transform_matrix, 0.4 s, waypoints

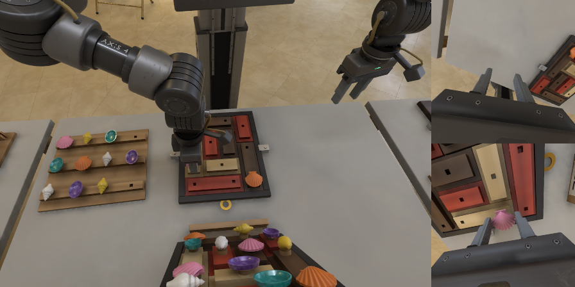R 488 -177 848, -1 0 -100, 100 -7 -1, 49. L 430 241 980, 0 0 -100, 17 -99 0, 47. Camera 790 -165 1393, -54 9 -84, 15 99 1
right matrix: 0.074 0.997 -0.006 0.488 0.997 -0.075 -0.005 -0.177 -0.005 -0.006 -1.000 0.848; gripper: 0.049
left matrix: 0.985 0.172 0.001 0.430 0.172 -0.985 -0.003 0.241 0.000 0.003 -1.000 0.980; gripper: 0.047

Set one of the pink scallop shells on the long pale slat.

right matrix: 0.074 0.997 -0.005 0.488 0.997 -0.074 -0.001 -0.178 -0.001 -0.005 -1.000 0.839; gripper: 0.045
left matrix: 0.985 0.172 0.000 0.430 0.172 -0.985 -0.001 0.240 0.000 0.001 -1.000 0.981
